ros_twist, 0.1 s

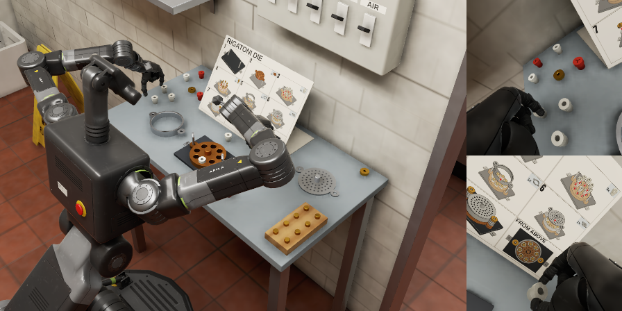R 529 -132 105, 1 -1 -100, 100 -1 1, 11, tips 15 27 124, 15 61 125, 7 45 63, -10 43 56, -22 42 51. L 491 382 78, 0 0 -100, -99 -15 0, 46, tips 15 -5 125, 15 -88 125, 6 -44 74, -10 -40 66, -21 -39 60. Base. Camera -430 -1054 1245, 51 54 -67, 73 -68 0

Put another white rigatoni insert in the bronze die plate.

right_twist: {linear: {x: -0.169, y: 0.150, z: -0.004}, angular: {x: 0.01, y: 0.00, z: 0.27}}
right_gripper: {position: 0.000}
right_thumb: {thumb_x: 0.000, thumb_y: 0.000, thumb_z: 0.000}
right_index: {index_x: 0.000, index_y: 0.000, index_z: 0.000}
right_middle: {middle_x: 0.000, middle_y: 0.000, middle_z: 0.000}
right_ring: {ring_x: 0.000, ring_y: 0.000, ring_z: 0.000}
right_little: {little_x: 0.000, little_y: 0.000, little_z: 0.000}
left_twist: {linear: {x: 0.007, y: 0.022, z: -0.035}, angular: {x: 0.00, y: 0.00, z: 0.00}}
left_gripper: {position: 0.046}
left_thumb: {thumb_x: 0.000, thumb_y: 0.000, thumb_z: 0.000}
left_index: {index_x: 0.000, index_y: 0.000, index_z: 0.000}
left_middle: {middle_x: 0.000, middle_y: 0.000, middle_z: 0.000}
left_ring: {ring_x: 0.000, ring_y: 0.000, ring_z: 0.000}
left_little: {little_x: 0.000, little_y: 0.000, little_z: 0.000}
cmd_vel: {linear: {x: 0.000, y: 0.000}, angular: {z: 0.00}}
